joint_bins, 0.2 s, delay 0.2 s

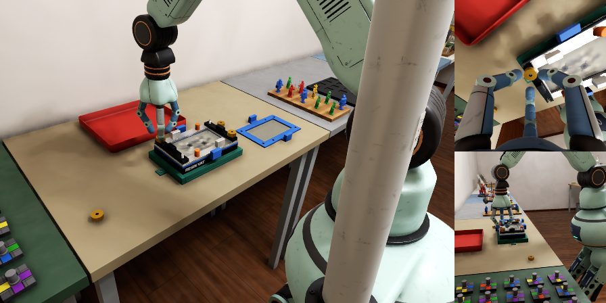R joints -11 29 102 -2 40 162, 475 93 96, 0 0 -100, -87 -50 0, 31, tips 0 -24 147, 20 12 146, -20 12 146. Torso joints 268. Base. Camera -133 478 509, 57 -61 -55, -69 -72 8

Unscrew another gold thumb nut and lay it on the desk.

128 131 129 128 124 135 42 128 128 128 128 128 128 128 128 128 128 128 128 128
